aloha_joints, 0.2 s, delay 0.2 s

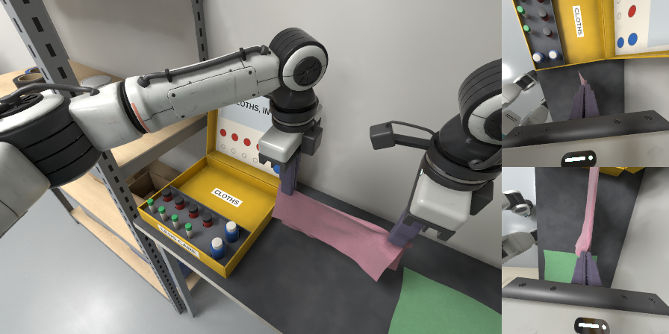R joints 109 55 -101 124 -86 89 9, 397 -232 194, 11 -7 -99, 85 -52 13, 2. L joints 89 3 -79 75 81 -94 -50, 503 -55 194, 11 -7 -99, 85 -51 14, 2. Torso joints 373. Base. Head 3 41. Camera 154 4 550, 75 4 -66, 5 -100 0
[1.556, 0.052, -1.376, 1.306, 1.419, -1.647, -0.881, 0.02, 1.908, 0.955, -1.767, 2.158, -1.497, 1.557, 0.162, 0.02, 0.373, 0.000, 0.000, 0.000, 0.051, 0.720]

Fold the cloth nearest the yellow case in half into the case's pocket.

[1.559, 0.052, -1.374, 1.310, 1.417, -1.649, -0.879, 0.03, 1.912, 0.954, -1.764, 2.152, -1.492, 1.563, 0.158, 0.02, 0.373, 0.000, 0.000, 0.000, 0.050, 0.720]
